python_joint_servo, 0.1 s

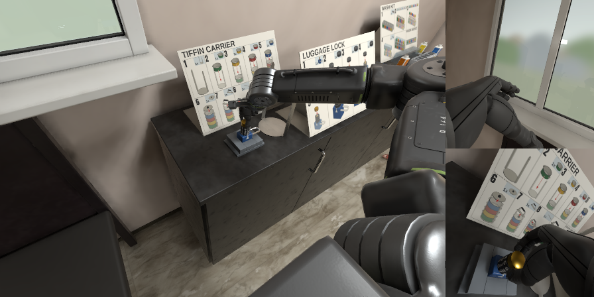R joints 115 72 -126 109 58 -61 72, 527 -386 101, -2 0 -100, 91 -40 -2, 31, tips 12 18 104, 20 61 105, 6 62 105, -8 33 54, -18 33 49. L joints 74 114 -13 131 90 -65 98, 338 358 528, 80 -39 -46, -57 -75 -34, 81, tips 13 10 103, 18 -89 104, 3 -89 105, -11 -90 102, -24 -88 86. Torso joints 679. Base. Head -32 46. Camera 120 -43 525, 59 -37 -72, -53 -85 0
right.servo_j([2.000, 1.251, -2.191, 1.897, 1.018, -1.056, 1.248])
right.gripper.move(0.031)
right.move_thumb(0.012, 0.018, 0.104)
right.move_index(0.020, 0.061, 0.105)
right.move_middle(0.006, 0.062, 0.105)
right.move_ring(-0.008, 0.033, 0.054)
right.move_little(-0.018, 0.033, 0.049)
left.servo_j([1.296, 1.987, -0.223, 2.278, 1.572, -1.139, 1.711])
left.gripper.move(0.081)
left.move_thumb(0.013, 0.010, 0.103)
left.move_index(0.018, -0.089, 0.104)
left.move_middle(0.003, -0.089, 0.105)
left.move_ring(-0.011, -0.090, 0.102)
left.move_little(-0.024, -0.088, 0.086)
torso.move(0.679)
base.move(0.000, 0.000, 0.000)
head.move(-0.557, 0.804)

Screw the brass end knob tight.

right.servo_j([1.977, 1.346, -2.149, 1.792, 1.400, -0.764, 0.367])
right.move_little(-0.017, 0.033, 0.049)
left.servo_j([1.291, 1.990, -0.223, 2.278, 1.571, -1.133, 1.713])
head.move(-0.556, 0.804)
